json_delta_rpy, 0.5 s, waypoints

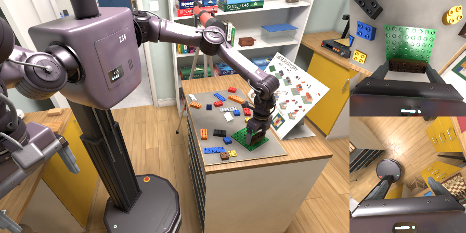R 284 -419 1248, 0 0 -100, 0 -100 0, 110. L 595 282 861, 0 0 -100, 53 85 0, 95. Base. Camera 595 -483 1557, -39 68 -62, 90 44 -8

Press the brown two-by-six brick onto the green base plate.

{"right": {"position": {"x": 0.2, "y": 0.0, "z": 0.0}, "rotation": {"roll": -0.1, "pitch": 0.0, "yaw": 0.0}}, "left": {"position": {"x": -0.4, "y": 0.3, "z": -5.3}, "grip": 0.73}, "base": {"forward": 0.0, "left": -0.1, "turn_left": 0.0}}
